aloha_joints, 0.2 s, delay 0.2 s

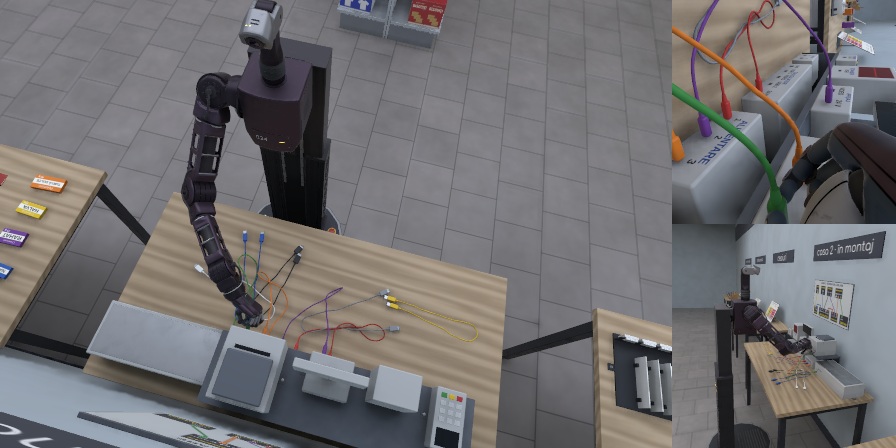R joints 41 10 -49 66 -129 35 101, 617 52 964, 72 2 -70, -3 100 0, 3, tips 15 27 91, 16 46 93, 6 38 53, -9 36 47, -18 35 43. Torso joints 833. Base. Camera 806 290 2210, -43 -4 -90, -22 97 6
[0.712, 0.172, -0.856, 1.148, -2.250, 0.612, 1.769, 0.03, 0.015, 0.027, 0.091, 0.016, 0.046, 0.093, 0.006, 0.038, 0.053, -0.009, 0.036, 0.047, -0.018, 0.035, 0.043, 0.833, 0.000, 0.000, 0.000]

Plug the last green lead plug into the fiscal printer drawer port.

[0.745, 0.153, -0.859, 1.074, -2.195, 0.593, 1.710, 0.00, 0.018, 0.050, 0.075, 0.022, 0.022, 0.071, 0.006, 0.038, 0.053, -0.009, 0.036, 0.047, -0.018, 0.035, 0.043, 0.833, 0.000, 0.000, 0.000]
